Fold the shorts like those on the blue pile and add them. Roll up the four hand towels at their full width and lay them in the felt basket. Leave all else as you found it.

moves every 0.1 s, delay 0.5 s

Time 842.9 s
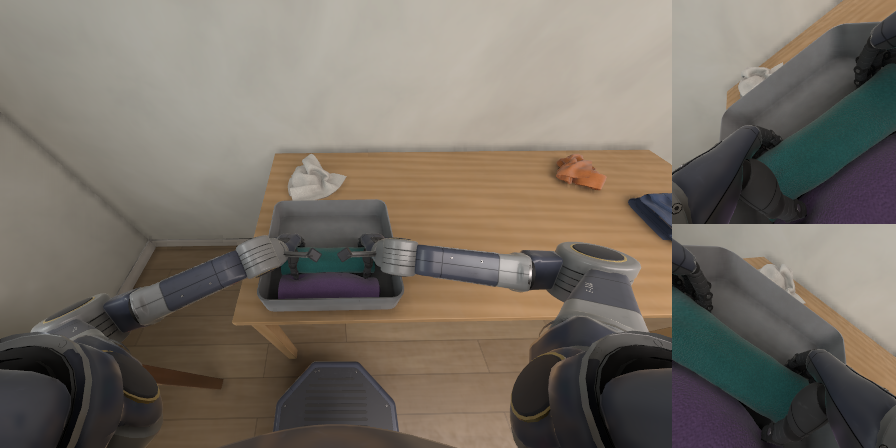C551 R520646333491600497495502600081t515499625i521595625m504595626r487595622l472596606e603585291 L471646333509600497494497400084t515502625i521403626m504403626r488404622l473404607e393601275 E500552

R500467508e500482507 L501467507
R500463509e500480507 L500464509
R500465508e498481507 L500466509
R499479504 L500478505
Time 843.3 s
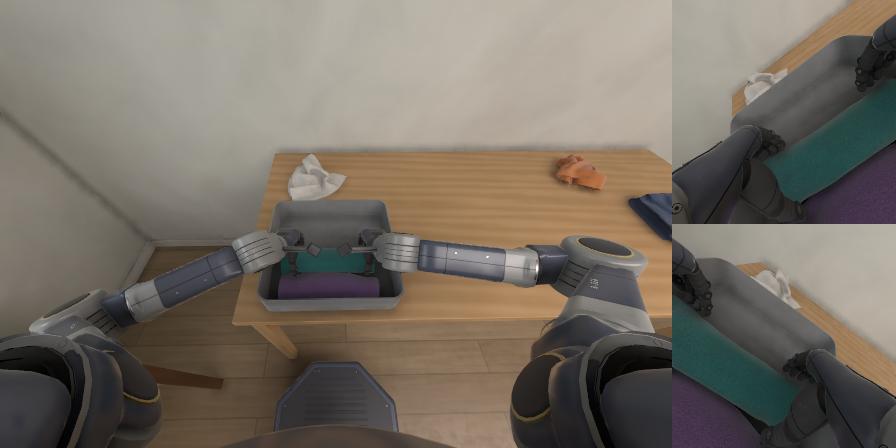C551 R520640334491600499496500600085t515497624i521597625m504597626r487598622l473596607e604582293 L471640334509600499495500400086t515504625i521403626m504403625r487402622l473402606e393600277 E500552

R500493501
L500499499
hold
hold
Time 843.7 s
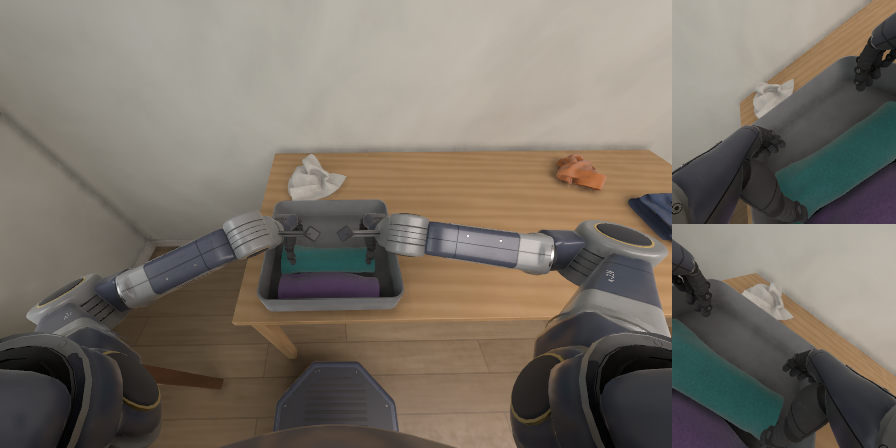C551 R520627337491600501495498600086t515496624i521597625m504597626r487598622l473595607e604575295 L471627337509600501495501400086t515504625i521403626m504403625r487402622l473402606e393595283 E500552

hold
hold
R499500499
hold
